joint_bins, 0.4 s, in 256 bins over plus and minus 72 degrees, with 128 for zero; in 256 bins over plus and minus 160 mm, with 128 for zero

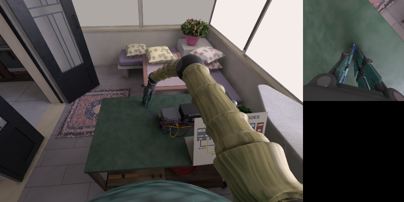R joints 93 8 20 48 -2 -55 -28, 928 -137 26, -14 33 -93, 38 -85 -36, 15. Torso joints 761. Base. Head -12 45. Camera 130 -18 851, 69 -15 -71, -21 -98 0

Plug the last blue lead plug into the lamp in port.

129 127 127 130 128 130 130 34 128 128 128 128 128 128
